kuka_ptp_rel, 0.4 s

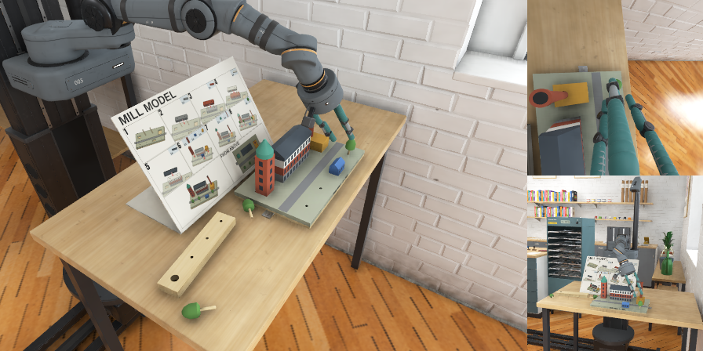R joints -40 30 79 33 -131 -60 56, 765 328 104, 26 47 -84, 67 55 51, 44. Torso joints 828. Base. Camera 1066 -548 650, -43 67 -61, 84 54 0

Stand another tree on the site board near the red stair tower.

PTP_REL {A1 -0.75, A2 0.98, A3 -2.53, A4 1.70, A5 0.00, A6 -0.94, A7 0.59}
